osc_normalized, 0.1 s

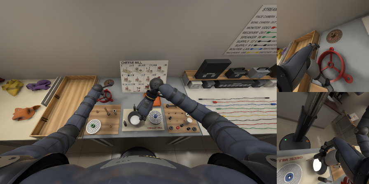R 349 -44 1049, -1 2 -100, -82 57 2, 11, tips 15 34 124, 23 61 125, 6 59 126, -10 43 56, -22 42 51. L 618 322 910, 0 0 -100, -86 -52 0, 96, tips 15 34 108, 21 -127 110, 4 -127 111, -12 -128 107, -30 -122 87. Base. Head 0 54. Camera 123 0 1625, 58 0 -81, 0 -100 0

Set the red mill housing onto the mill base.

[0.004, 0.000, -0.020, 0.000, 0.000, 0.000, 1.00, 0.000, 0.000, 0.000, 0.000, 0.000, 0.000, 0.000, 0.000, 0.000, 0.000, 0.000, 0.000, 0.000, 0.000, 0.000, 0.000, 0.000, 0.000, 0.000, 0.000, 0.000, -1.00, 0.000, 0.000, 0.000, 0.000, 0.000, 0.000, 0.000, 0.000, 0.000, 0.000, 0.000, 0.000, 0.000, 0.000, 0.000, 0.000, 0.000, 0.000, 0.000, 0.000]
